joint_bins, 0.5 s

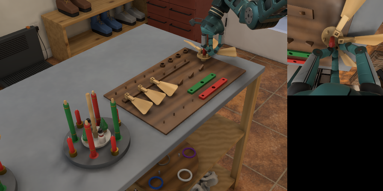R joints 21 41 53 38 -105 82, 549 -113 53, -7 -1 -100, -9 -100 1, 2, tips 0 -5 152, 18 11 151, -3 1 151. Torso joints 724. Base. Camera -298 685 690, 70 -38 -60, -51 -86 -5

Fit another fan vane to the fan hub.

128 129 121 127 133 127 45 128 128 128 128 128 128 128 128 128 128 128 128 128
